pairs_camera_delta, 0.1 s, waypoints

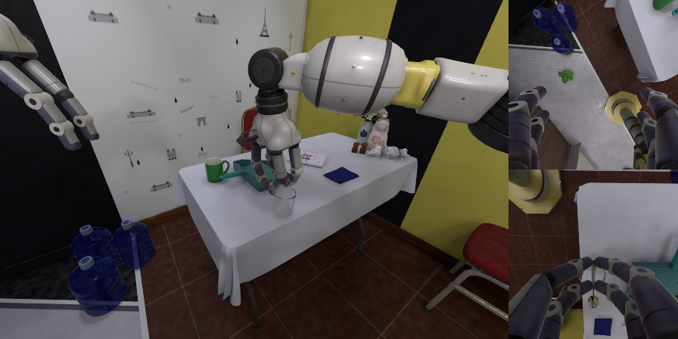R 73 43 654, 11 84 53, -55 -39 74, 3, tips 30 -14 234, 29 15 234, -29 13 234, -29 -13 234. L -496 -72 433, 0 88 47, 100 -2 3, 202, tips 29 117 235, 29 -117 235, -29 -117 235, -29 117 235. Camera 484, 0 -88 -47

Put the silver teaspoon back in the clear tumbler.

R: position x=+1 y=+13 z=+2 rotation rx=-0.1 ry=-2.3 rz=-1.9 grip=-3 thumb thumb_x=+0 thumb_y=+12 thumb_z=-5 index index_x=+0 index_y=-18 index_z=-8 middle middle_x=+0 middle_y=-15 middle_z=-6 ring ring_x=+0 ring_y=+15 ring_z=-6 | L: position x=+0 y=+0 z=+0 rotation rx=+0.0 ry=+0.0 rz=+0.1
